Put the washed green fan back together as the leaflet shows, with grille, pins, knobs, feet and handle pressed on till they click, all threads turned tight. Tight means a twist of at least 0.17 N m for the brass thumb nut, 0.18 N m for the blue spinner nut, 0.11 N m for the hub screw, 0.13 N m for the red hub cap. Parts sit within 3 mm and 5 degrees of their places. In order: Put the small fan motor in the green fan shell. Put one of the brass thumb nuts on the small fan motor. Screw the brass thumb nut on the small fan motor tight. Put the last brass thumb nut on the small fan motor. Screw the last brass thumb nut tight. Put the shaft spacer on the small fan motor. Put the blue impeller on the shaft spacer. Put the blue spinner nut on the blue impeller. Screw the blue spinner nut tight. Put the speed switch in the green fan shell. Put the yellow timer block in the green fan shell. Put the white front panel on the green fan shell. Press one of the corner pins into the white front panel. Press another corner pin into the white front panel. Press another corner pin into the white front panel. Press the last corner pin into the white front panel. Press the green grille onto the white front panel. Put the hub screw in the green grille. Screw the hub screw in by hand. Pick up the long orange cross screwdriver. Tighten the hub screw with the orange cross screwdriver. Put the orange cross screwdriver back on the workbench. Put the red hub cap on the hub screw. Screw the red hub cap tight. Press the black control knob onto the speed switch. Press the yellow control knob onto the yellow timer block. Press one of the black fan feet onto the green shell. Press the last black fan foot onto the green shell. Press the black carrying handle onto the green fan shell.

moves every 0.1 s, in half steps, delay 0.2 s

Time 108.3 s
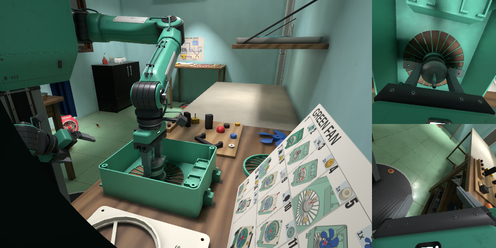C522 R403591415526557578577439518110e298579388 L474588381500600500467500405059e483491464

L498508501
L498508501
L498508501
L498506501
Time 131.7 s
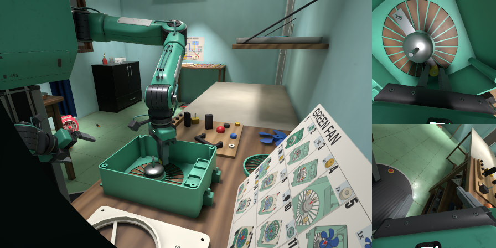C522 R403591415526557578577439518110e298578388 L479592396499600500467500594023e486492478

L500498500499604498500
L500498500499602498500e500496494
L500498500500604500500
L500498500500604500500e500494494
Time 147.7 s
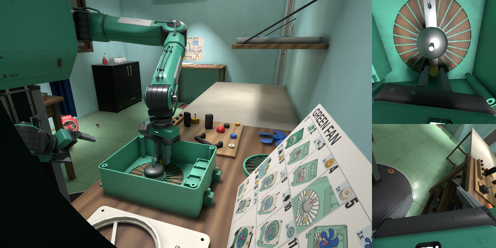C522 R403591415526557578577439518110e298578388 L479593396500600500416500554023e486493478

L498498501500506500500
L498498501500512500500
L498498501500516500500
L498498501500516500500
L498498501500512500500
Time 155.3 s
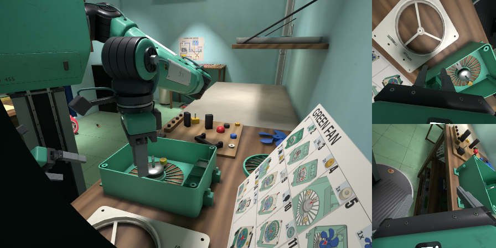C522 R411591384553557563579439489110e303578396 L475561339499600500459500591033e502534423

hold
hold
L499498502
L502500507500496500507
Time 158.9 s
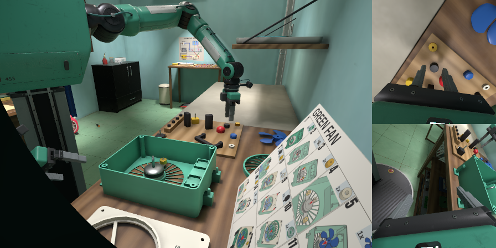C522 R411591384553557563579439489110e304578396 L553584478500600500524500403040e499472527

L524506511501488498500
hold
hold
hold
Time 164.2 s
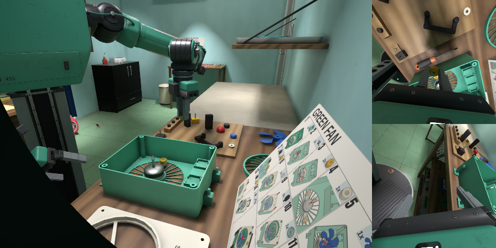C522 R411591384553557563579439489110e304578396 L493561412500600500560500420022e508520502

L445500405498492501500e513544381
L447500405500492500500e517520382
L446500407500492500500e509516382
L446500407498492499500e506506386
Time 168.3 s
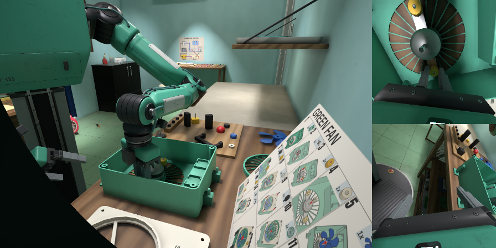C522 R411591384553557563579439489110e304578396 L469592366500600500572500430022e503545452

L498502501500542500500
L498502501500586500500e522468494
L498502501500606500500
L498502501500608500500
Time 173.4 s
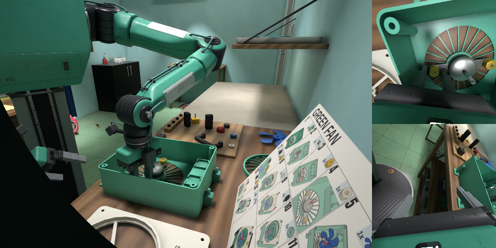C522 R411591384553557563579439489110e303578396 L469593366500600500535500593033e518510439

L499498502500394500500
L500496500500394500500
L498498501500394500500
L498498501500394500500
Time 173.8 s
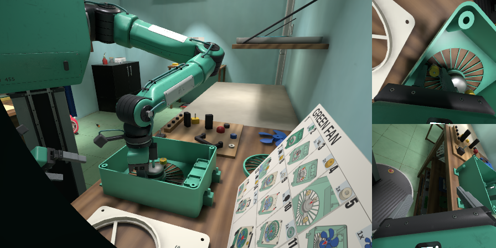C522 R411591384553557563579439489110e303578396 L469593366500600500468500595033e517515442

L498498501500394500500e494522509
L498500499500394500500
L498498499500394500500
L498498501500394500500
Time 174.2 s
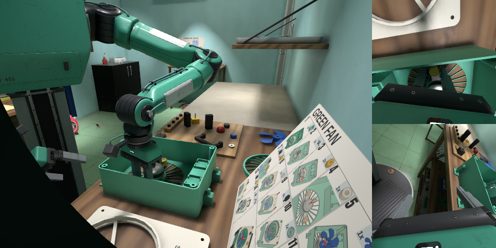C522 R411591384553557563579439489110e303578396 L469593366500600500411500545033e516521444

L498498501500394500500
L498498501500394500500e489526510
L498498499500394500500
L500498500500394500500
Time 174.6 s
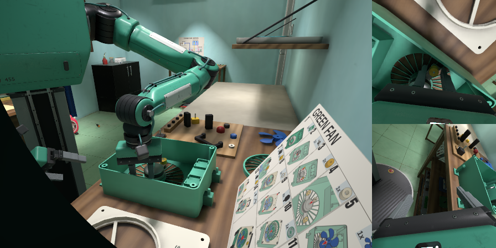C522 R411591384553557563579439489110e304578396 L469593366500600500405500468033e513527446

L498500501500394500500
L498498501500394500500e485530510
L499498502498394499500
L500498500500394500500
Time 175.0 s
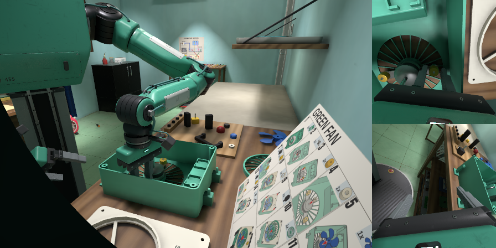C522 R411591384553557563579439489110e304578396 L469592366500600500464500407033e510534449

L498498501500394500500e481530507
L498498499500394500500
L498498501500394500500
L498500501500400500500
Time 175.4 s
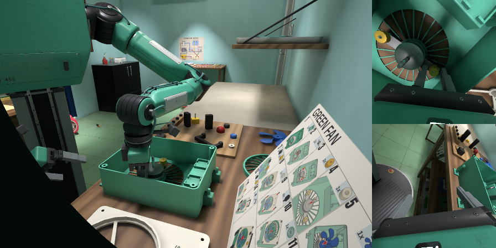C522 R411591384553557563579439489110e304578396 L469592366500600500532500405033e506541451

L499498502500438500500e487518503
L500498500501478498500
hold
L496500501500500500467
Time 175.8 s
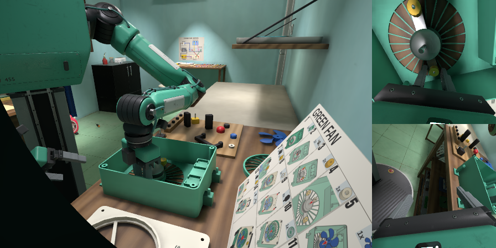C522 R411591384553557563579439489110e304578396 L469592366500600500572500431033e503545452

L498498501
hold
hold
L500498500498508499500
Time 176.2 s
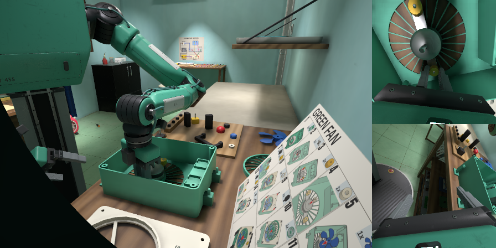C522 R411591384553557563579439489110e304578396 L469592366500600500572500431023e502545452

L500498500498544499500
L498498499500584500500
L498498499501602498500e525462490
L498498499501606498500
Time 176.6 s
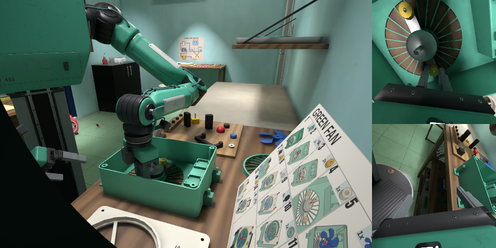C522 R411591384553557563579439489110e304578396 L469592366499600500547500412023e504543451

L498498499500606500500
L498498499500606500500
L498498499500606500500e522466489
L498498499498606499500
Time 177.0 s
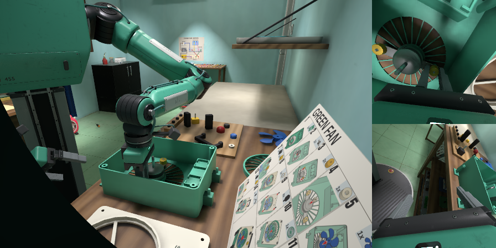C522 R411591384553557563579439489110e304578396 L469592366500600500471500404023e509535449

L498498499498606499500
L498498499500606500500
L498498499500606500500e514468487
L498498499498606499500
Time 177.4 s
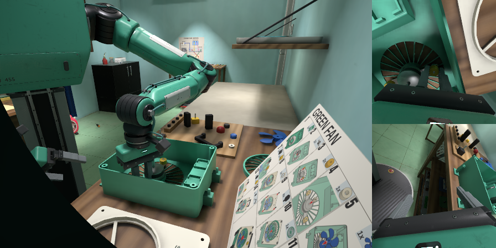C522 R411591384553557563579439489110e304578396 L469592366500600500412500453023e512529447

L498498499498606499500
L498498499500606500500
L498498499501606498500e512468487
L498498499499606498500
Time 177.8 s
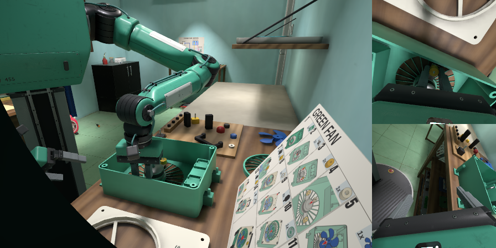C522 R411591384553557563579439489110e304578396 L469592366500600500404500529023e515523445

L498498499498606499500
L498498499500608500500
L498498499501608498500e508472486
L498498499498606499500
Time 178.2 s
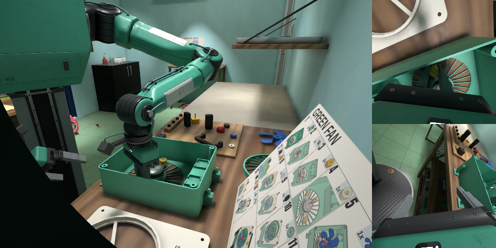C522 R411591384553557563579439489110e304578396 L469592366500600500453500588023e517517442

L498498499498606499500
L498498499498606499500e504472485
L498498499498606499500
L498498499498606499500
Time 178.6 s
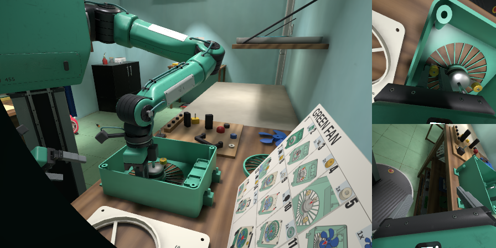C522 R411591384553557563579439489110e304578396 L469592366500600500529500596023e518511440

L498498499498606499500
L498498499498606499500
L498498499498606499500e502472484
L498498499498598499500
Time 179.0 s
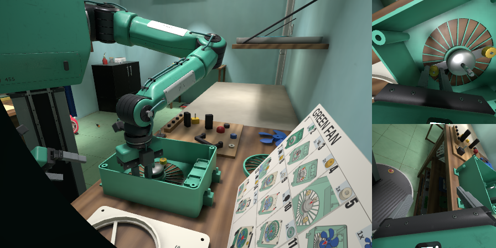C522 R411591384553557563579439489110e304578396 L469593366500600500588500547023e519506437

L498498499498562499500
L498498499500524500500
hold
hold
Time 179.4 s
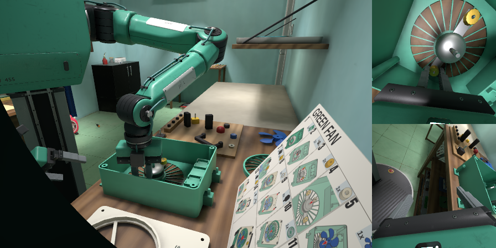C522 R411591384553557563579439489110e304578396 L469593366500600500600500501023e519502435

L498498499500500500510
hold
hold
hold
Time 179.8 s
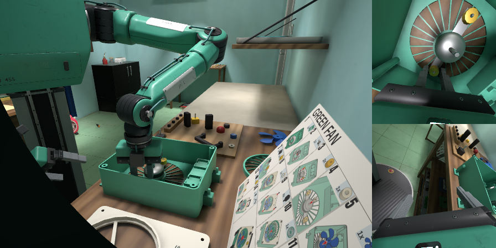C522 R411591384553557563579439489110e304578396 L469592366500600500600500501033e519502435

L498498501500492500500
L498498501500456500500
L499498502500416500500
L499500502500398500500
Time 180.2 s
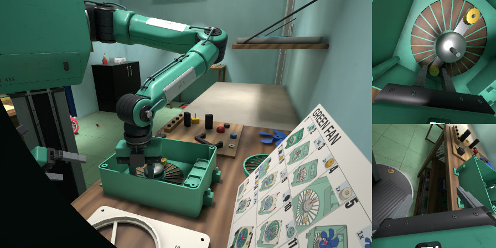C522 R411591384553557563579439489110e304578396 L469592366500600500599500514033e519503436

L498500501500394500500
L498498501501394498500e496522507
L500498500500394500500
L500498500500394500500
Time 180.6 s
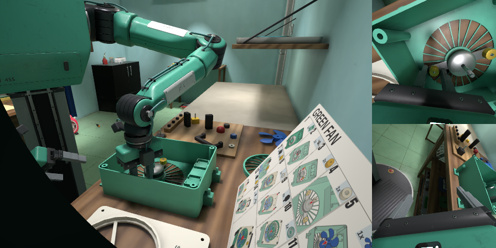C522 R411591384553557563579439489110e304578396 L469593366500600500561500579033e519509439

L499500502500394500500
L498498501500394500500e494522507
L498498499500394500500
L498498499500394500500
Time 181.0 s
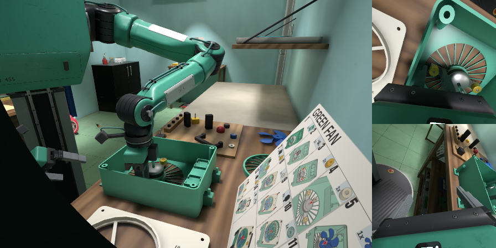C522 R411591384553557563579439489110e303578396 L469592366500600500487500599033e518514441

L498500501500394500500
L498500501500394500500
L498498501500394500500e492524508
L498498501500394500500
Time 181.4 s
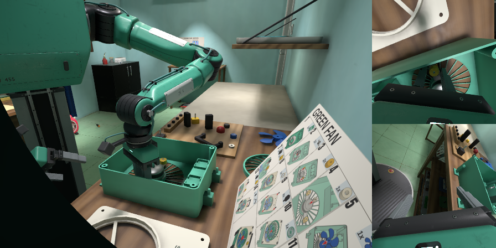C522 R411591384553557563579439489110e303578396 L469593366500600500415500553033e516520444

L498498499500394500500
L498500499500394500500
L500498500500394500500e490526508
L499498502500394500500
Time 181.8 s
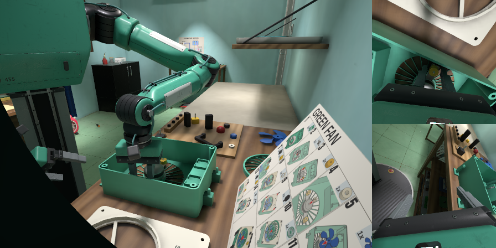C522 R411591384553557563579439489110e304578396 L469592366500600500401500487033e514526446

L498498501500394500500
L498500501500394500500
L498498501500394500500e485528509
L500498500500394500500
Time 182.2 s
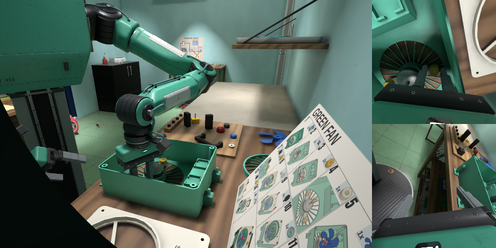C522 R411591384553557563579439489110e304578396 L469592366500600500439500421033e511532448

L498498499500394500500
L498500501500394500500e481532509
L498500501498394499500
L498498501500394500500
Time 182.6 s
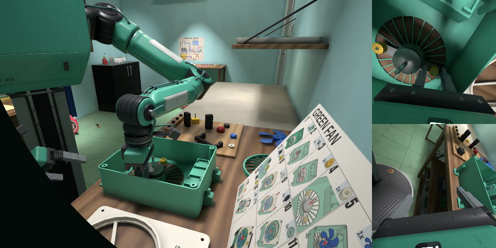C522 R411591384553557563579439489110e304578396 L469592366500600500522500403033e507539450

L498498499500400500500e478530506
L500498500500438500500
L499500502500478500500
hold
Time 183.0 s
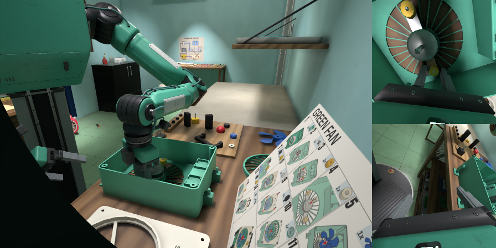C522 R411591384553557563578439489110e304578396 L469592366499600500571500429033e503545452

L498498501501500498467
hold
L498498499
hold
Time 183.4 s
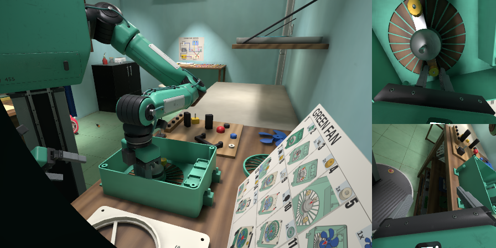C522 R411591384553557563579439489110e304578396 L469592366500600500572500430022e503545452

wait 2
L498498499498544499500
L498498499498588499500
L498498499500604500500
L498498499500604500500e523464490
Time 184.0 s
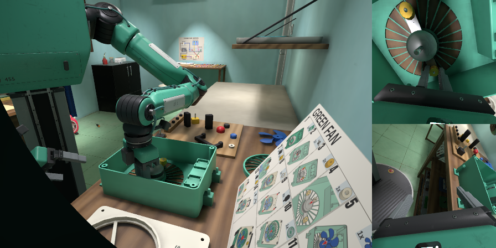C522 R411591384553557563579439489110e304578396 L469592366500600500538500407022e505542451

L498498499500606500500
L498498499500606500500
L498498501500606500500e520466489
L498498501500606500500
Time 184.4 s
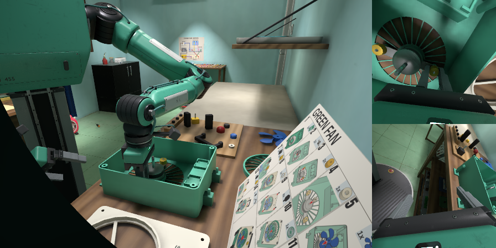C522 R411591384553557563579439489110e304578396 L469593366500600500471500404022e509535449

L498498501500606500500
L498498501500606500500
L498498501498606499500e514468487
L498498501498606499500
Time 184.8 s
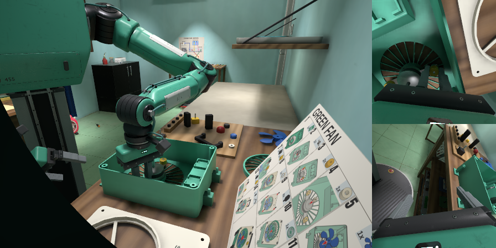C522 R411591384553557563579439489110e304578396 L469593366500600501412500453022e513529447

L498498501500606500500
L498498501501606498500
L498498501501608498500
L498498501501606498500e510468484
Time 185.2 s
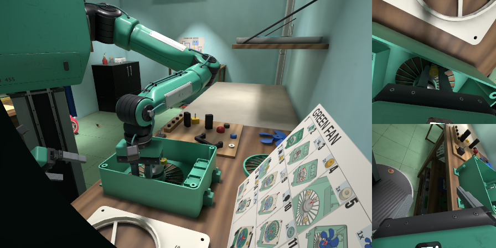C522 R411591384553557563579439489110e304578396 L469593366500600500404500529022e515522445

L499498502501606498500
L500498500501606498500
L500498500501606498500
L500498500499606498500
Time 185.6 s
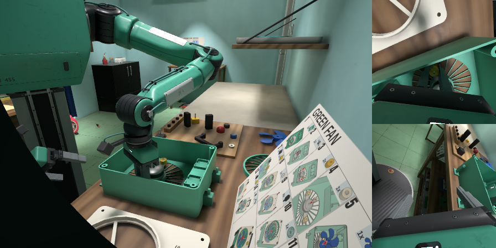C522 R411591384553557563579439489110e304578396 L469593366500600500453500588022e517516442

L500498500498606499500e506470487
L500498500498606499500
L500498500498606499500
L498498499499606498500
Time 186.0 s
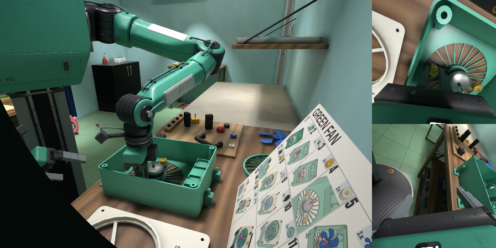C522 R411591384553557563578439489110e304578396 L469593366500600500538500592022e518510440

L498498499498606499500
L498498499500606500500e504470485
L498498499500606500500
L498498499500600500500
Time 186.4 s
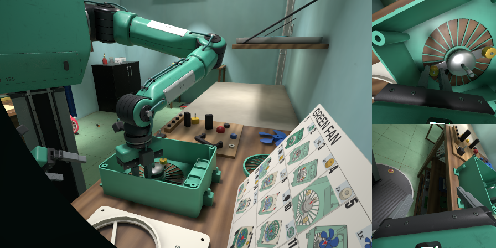C522 R411591384553557563579439489110e304578396 L469593366500600500592500539022e519505437

L498498499500564500500
hold
hold
hold
